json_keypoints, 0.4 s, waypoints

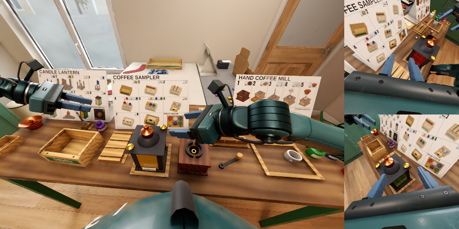R 369 -5 243, 43 73 -53, 86 -50 0, 80. L 425 332 258, 39 -74 -55, -88 -47 0, 36. Base. Camera 114 6 500, 76 5 -65, 7 -100 0
{"right": {"points": [317.6, -92.9, 306.9, 325.7, 20.1, 243.3, 411.9, -30.2, 243.2]}, "left": {"points": [377.6, 420.2, 324.5, 400.1, 318.7, 258.4, 449.1, 344.6, 258.6]}, "base": [0.0, 0.0, 0.000]}

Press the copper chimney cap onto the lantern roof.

{"done": true}
